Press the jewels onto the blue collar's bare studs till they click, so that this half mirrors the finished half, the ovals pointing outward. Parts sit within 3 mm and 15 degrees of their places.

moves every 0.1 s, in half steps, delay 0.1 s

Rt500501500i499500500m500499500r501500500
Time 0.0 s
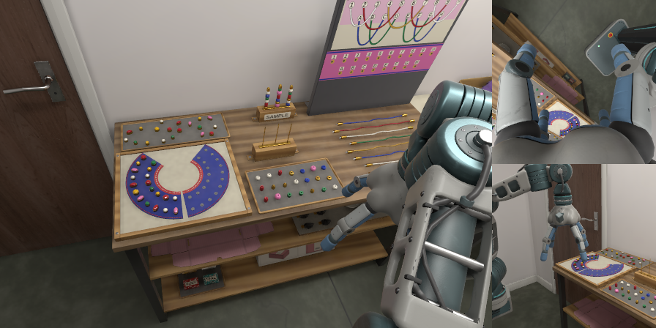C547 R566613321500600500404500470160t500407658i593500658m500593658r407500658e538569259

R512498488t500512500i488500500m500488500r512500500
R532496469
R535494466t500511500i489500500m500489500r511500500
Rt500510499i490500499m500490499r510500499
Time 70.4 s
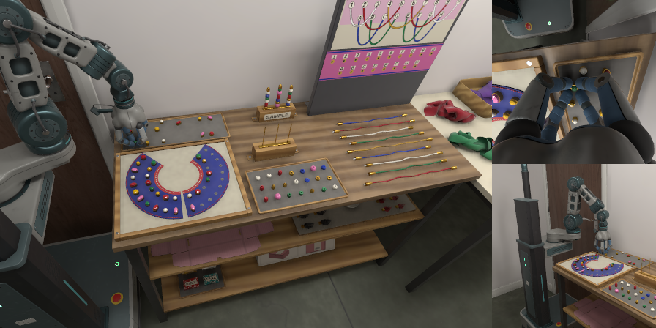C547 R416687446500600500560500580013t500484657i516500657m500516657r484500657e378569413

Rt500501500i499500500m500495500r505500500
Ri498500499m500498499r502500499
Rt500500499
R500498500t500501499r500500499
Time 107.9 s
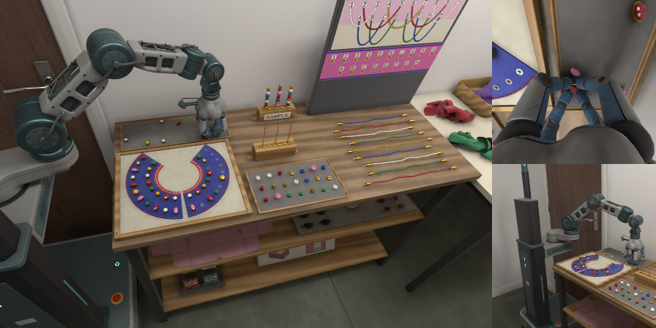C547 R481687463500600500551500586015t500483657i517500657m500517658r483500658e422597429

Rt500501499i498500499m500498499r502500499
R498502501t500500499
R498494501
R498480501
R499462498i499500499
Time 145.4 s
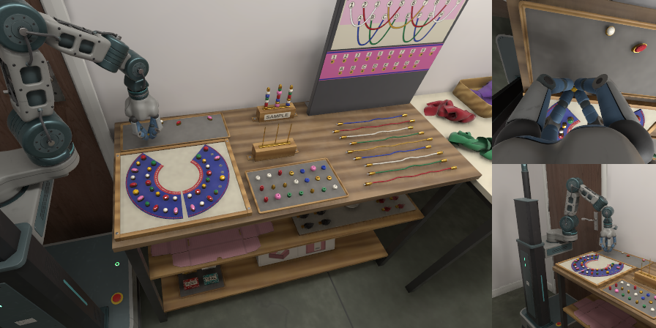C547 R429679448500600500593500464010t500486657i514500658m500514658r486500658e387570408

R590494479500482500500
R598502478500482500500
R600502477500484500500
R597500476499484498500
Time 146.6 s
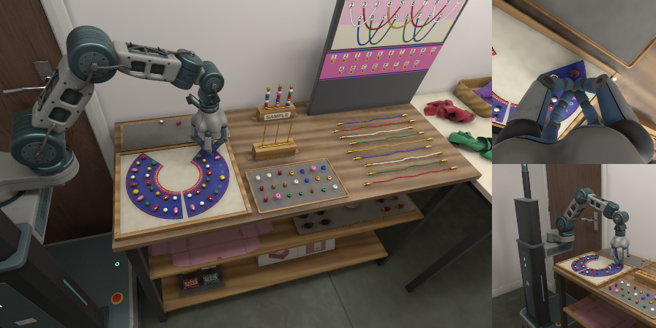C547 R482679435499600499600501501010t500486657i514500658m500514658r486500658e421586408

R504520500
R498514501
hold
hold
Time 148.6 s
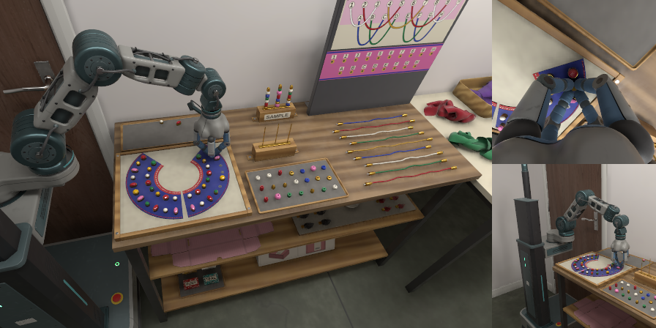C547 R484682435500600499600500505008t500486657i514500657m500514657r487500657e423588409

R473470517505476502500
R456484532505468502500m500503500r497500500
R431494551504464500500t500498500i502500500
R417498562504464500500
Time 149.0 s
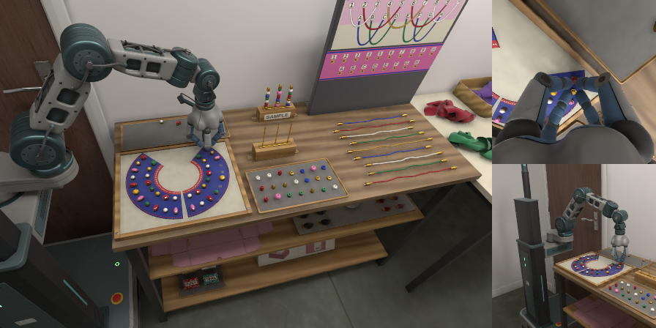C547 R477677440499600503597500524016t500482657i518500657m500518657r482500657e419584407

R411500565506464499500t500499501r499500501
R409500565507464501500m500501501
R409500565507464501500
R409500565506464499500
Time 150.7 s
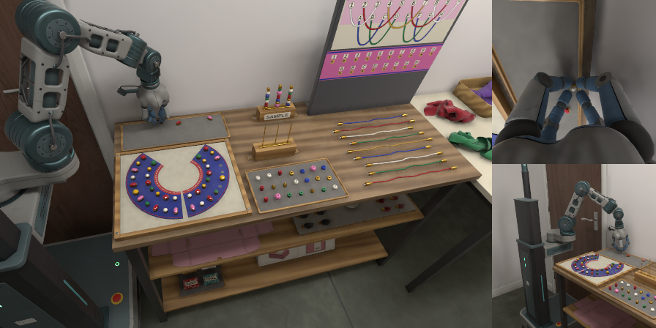C547 R430683474496599514551490585017t500482658i518500657m500518658r482500658e398576417

R514510502t500503498i497500498m500496498r504500498
R513510505t500501500i498500500m500499500r501500500
R508510503i498500500
R503510501
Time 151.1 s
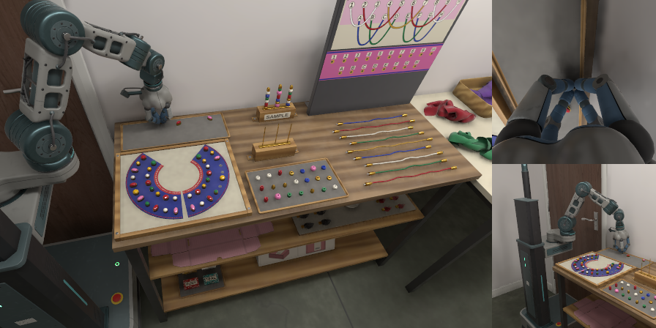C547 R432685475496599515551489585006t500488657i514500657m500513657r487500657e400577418

R503508492
R504504485
R505500487493500499500
R501500493483500497500
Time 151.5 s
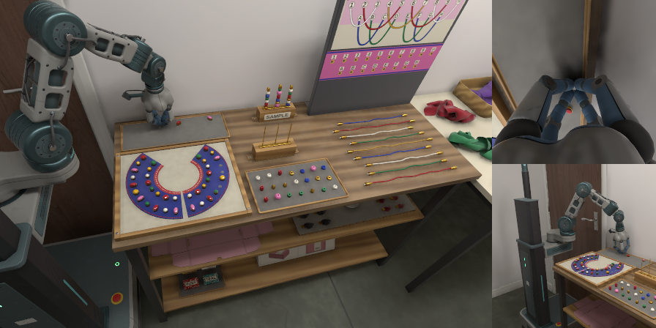C547 R433686473496599515551489585007t500487658i513500658m500513658r487500658e401578418

R501500497480500494500
R500500496480500494500
Ri499500499
R500500500495500498500m500499499
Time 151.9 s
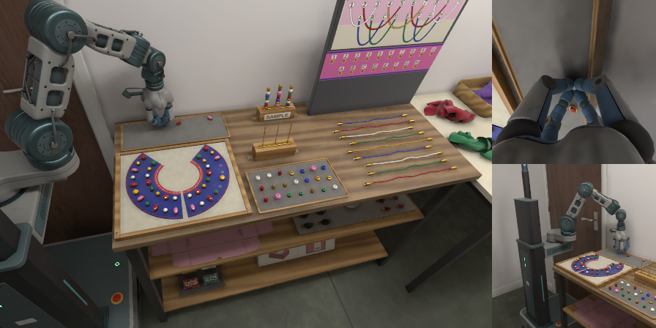C547 R434686471499600503551498586007t500487658i513500658m500513658r487500658e400578423

hold
hold
Rt500499500i501500500m500501500
Rt500494499i506500500m500506500r494500499
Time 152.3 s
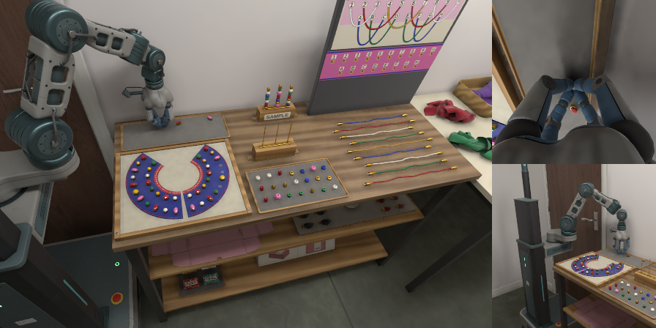C547 R434686471500600500551500586007t500487658i513500657m500513657r487500658e399579424

R499500503
Rt500495500
hold
hold
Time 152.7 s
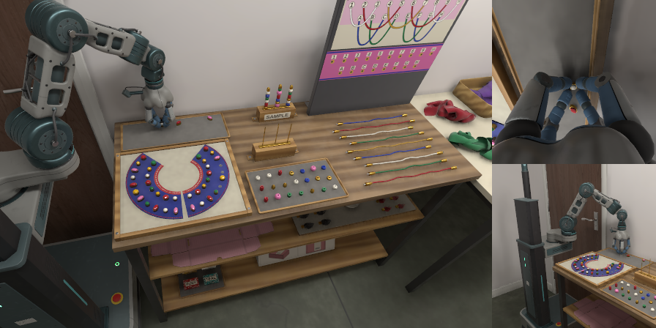C547 R434686472500600500551500586019t500481657i519500657m500519657r481500657e399579424

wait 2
R500504500
R500508500
R500510500
R500506500
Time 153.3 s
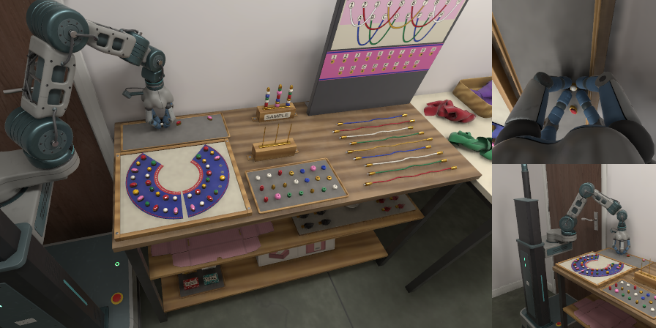C547 R434687472500600500551500586019t500481658i519500657m500519657r481500657e399579424

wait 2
Rt500505500i496500500m500495500r504500500
hold
Ri496500500
Rt500505500i495500500m500495500r504500500
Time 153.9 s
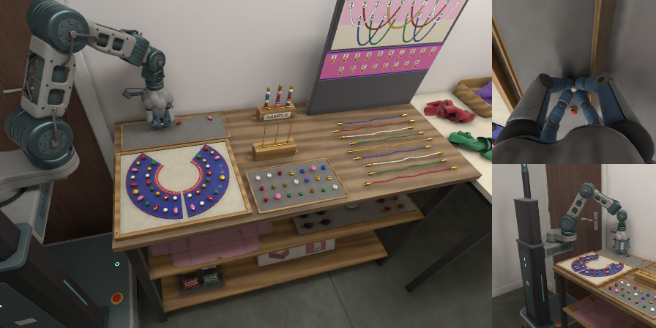C547 R434687472500600500551500586011t500485657i516500657m500515657r484500657e400579425

Rt500499500m500500499r504500500
Rt500499500i495500500m500500499r505500500
Rt500502499i498500499m500497499r501500499
hold
R500502500m500497499
R500492500i499500499
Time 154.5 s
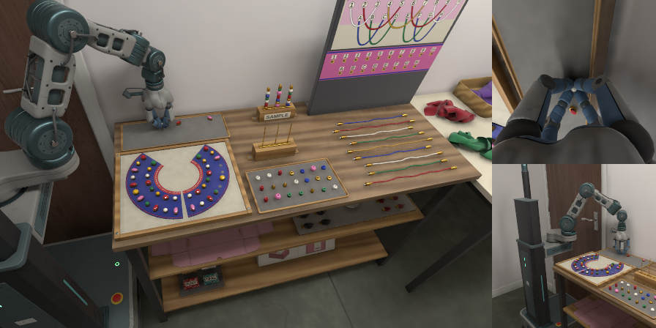C547 R434687472500600500551500586009t500486658i514500658m500514658r485500658e400579424

R501478497r502500499
R503464496500498500500
R515458486500496500500m500497499
R534462473500494500500
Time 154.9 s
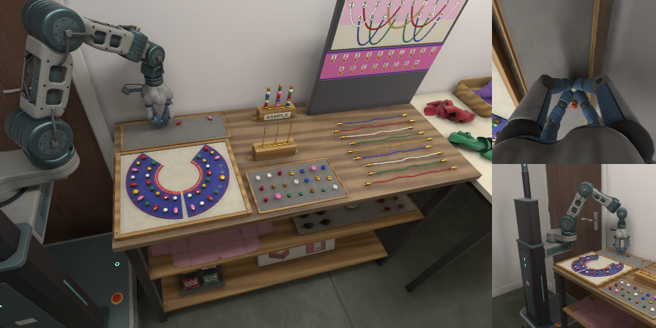C547 R434682471500600500550500587009t500486658i514500658m500515657r485500657e398578423

R552474455500494500500
R570488442500494500500
R579498433500494500500
R584500429500494500500
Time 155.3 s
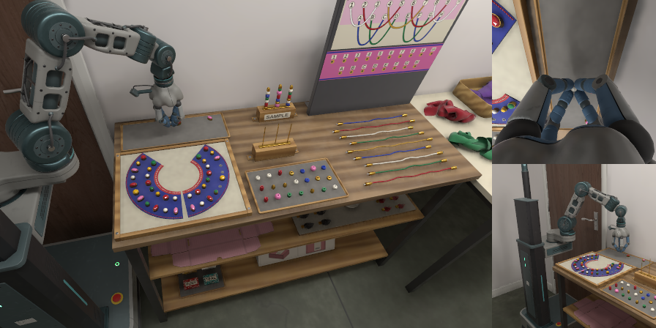C547 R446677461500600501546500589009t500486658i514500658m500515658r485500657e401577416

R581500428500492500500
R582500430499492498500e543518464
R582500430499494498500
R582500430500494500500
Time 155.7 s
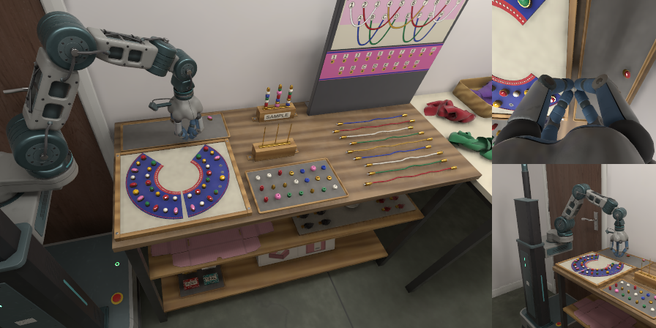C547 R464677446500600500541500591009t500486658i514500658m500515658r485500657e410580409

R580500431500494500500
R582500430499494498500
R577502434499494498500
R566504444500494500500
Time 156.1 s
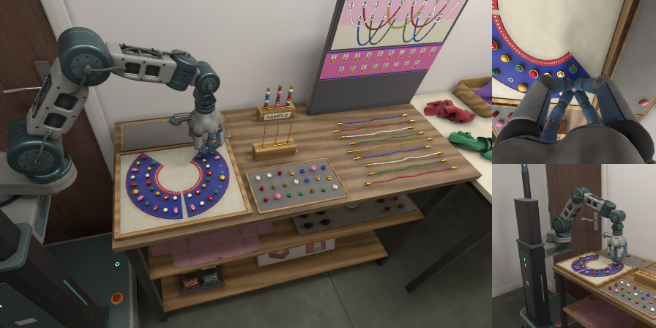C547 R481677431500600500537500593009t500486658i514500658m500515658r485500657e420585403

R550508456500492500500
R536510469499492498500
R522514481
R508520494
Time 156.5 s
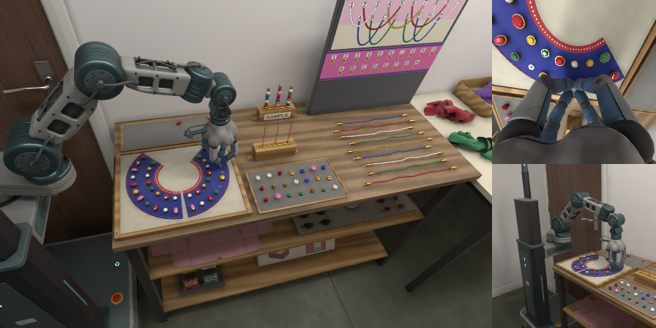C547 R491679422499600500532500595009t500486658i514500658m500515658r485500657e427590399

R500518500
hold
R498502501
R500500500
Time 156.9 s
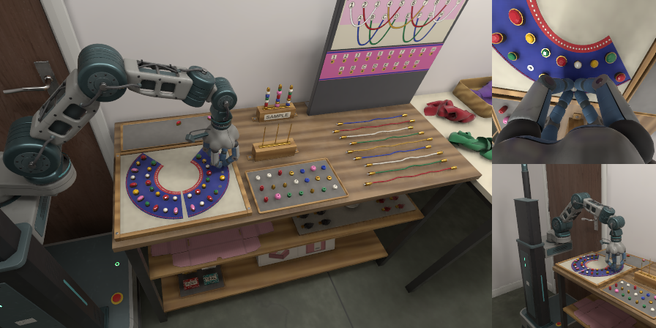C547 R492682422500600500532500595009t500486658i514500658m500515658r485500657e428591399

hold
R500502500t500505497i495500497m500493496r505500497
R500508500t500508496i490500495m500487494r510500495
R500512500t500510494i486500492m500483491r514500493
R500512500t500508496i490500495m500487493r510500496
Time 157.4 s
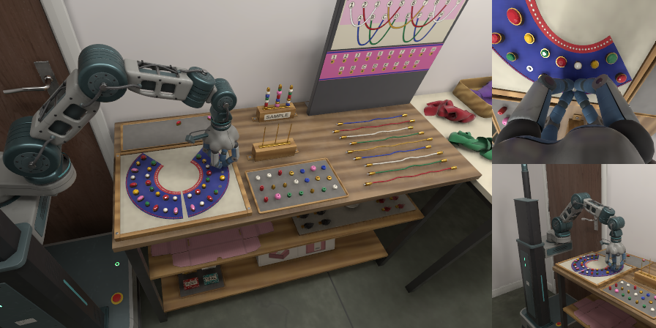C547 R492683422500600500532500595007t500487657i513500657m500513657r487500656e428592399

R500514500t500505498i495500498m500492496r503500499
R500520500
R500522500
Rt500505498i493500497m500493497r505500498
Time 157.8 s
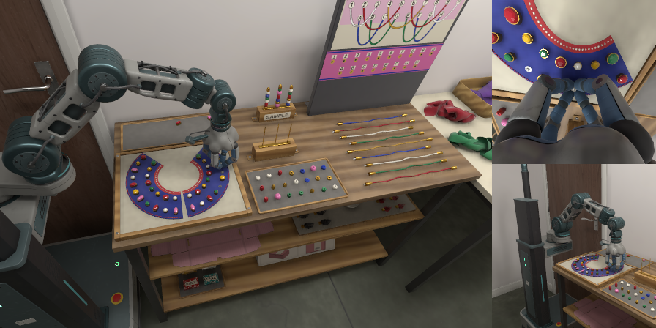C547 R492684422501600500532500595007t500487657i513500657m500513657r487500656e429592400

hold
Rt500506497i492500496m500492496r507500497
Ri491500495m500490495r508500496
R500510500t500503499i495500498m500495498r504500498
R500496500t500500501i500500501m500500501r499500500
R498480501500498500500t500498500i503500500m500502500r497500500
R497466504500496500500t500496500i504500500m500504500r495500500
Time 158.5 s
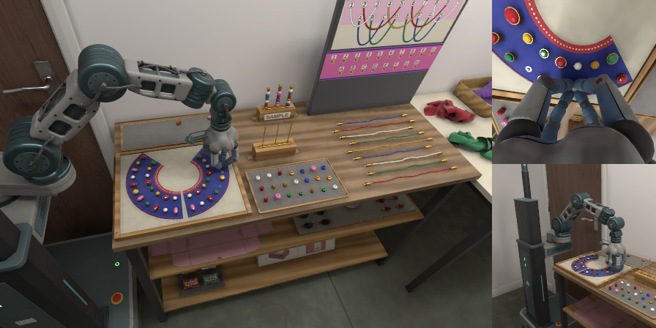C547 R492683422500600500532500595008t500487658i514500657m500514657r487500656e428592400

R485466516500492500500t500493500i506500500m500506500r495500501
R472480533500488500500t500494500i505500500r495500501
R453492554500486500500i504500500m500504500
R435498573500486500500e467480524
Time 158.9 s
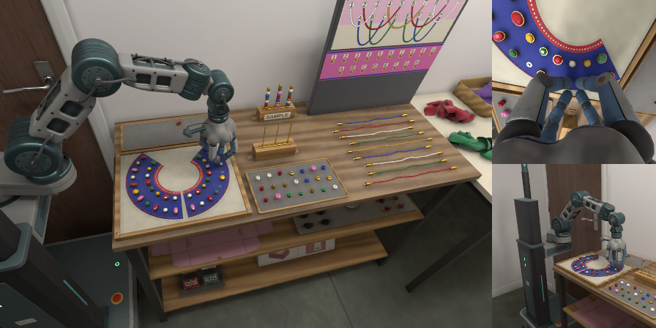C547 R489677425500600500527500596019t500481658i518500657m500518657r482500657e425588401

R427500584500488500500
R425500585501488502500r499500500
R424500587501486502500
R425500585500486500500
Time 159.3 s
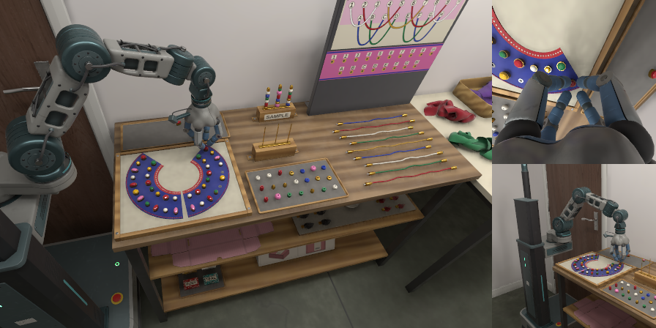C547 R474677442500600501518499598022t500479657i520500657m500520657r480500657e417584407

R425502585500486500500
R425506585500486500500
R430512580501486502500
R440516569501486502500
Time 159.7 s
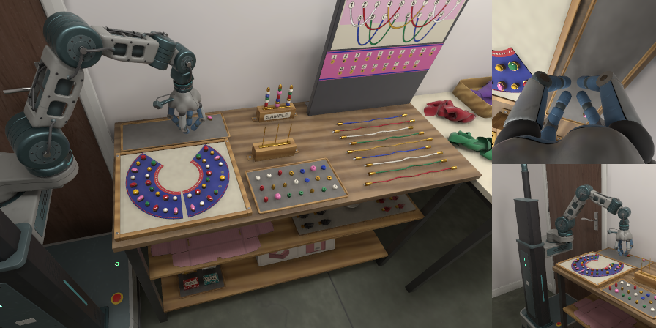C547 R458678460501600500507500600022t500479657i521500657m500521657r480500657e410582416

R453518554500486500500
R467520538500488500500
R482516522500490500500
R493508508
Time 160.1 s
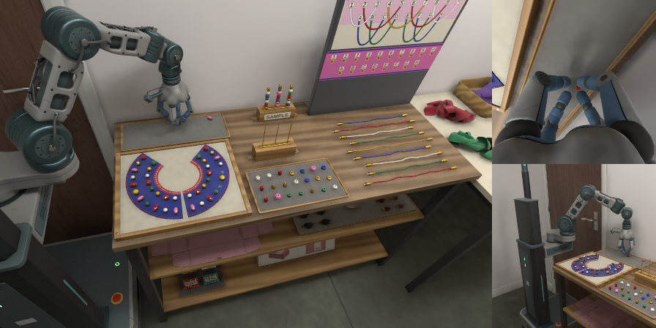C547 R448682472500600500497500600022t500479657i521500657m500521657r480500657e406582424

hold
hold
hold
R504502505t500505500i496500500m500495500r504500500
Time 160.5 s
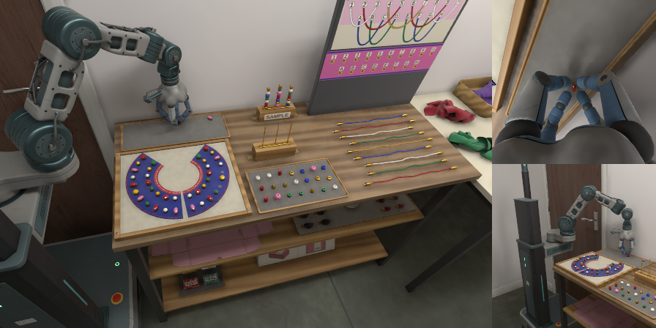C547 R447683473500600500495500600022t500479657i521500657m500521657r480500657e406583424

R508506507
R511510510t500505500i496500500r504500500
R511512508t500504500i496500500m500495500r504500500
R505510506t500501500i499500500m500499500r501500500
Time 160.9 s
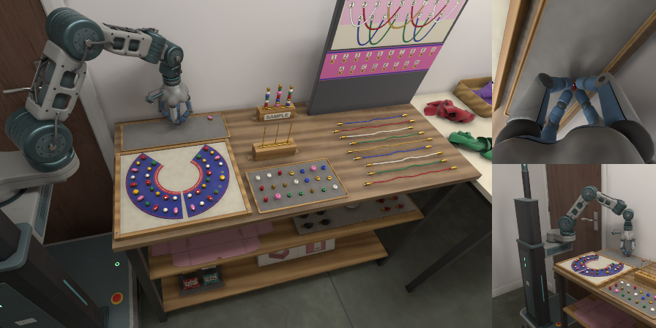C547 R448684475500600500495500600013t500484657i517500657m500516657r483500657e407584426

R501508502500500500500t500504499i495500498m500494498r505500498
R501506497t500501500i497500500m500499500r502500500
R501504493t500503499i495500498m500495498r505500498
R503502492t500505497i492500496m500492496r508500496
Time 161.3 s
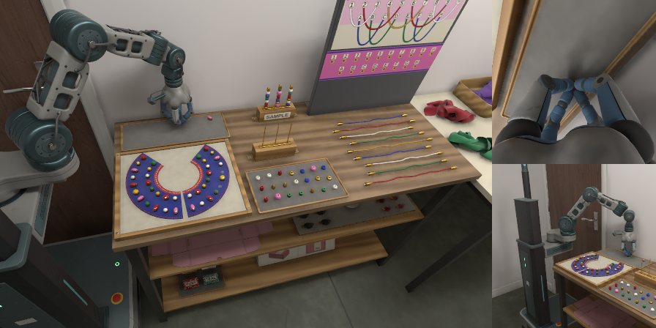C547 R449686475500600500495500600006t500487657i514500656m500512657r486500656e408585427

R503500492t500504498i495500497m500494497r505500497
Rt500503499i497500499m500496498r503500499
Rt500503499i496500498m500495497r504500498
Rt500497501i504500502m500503501r499500502
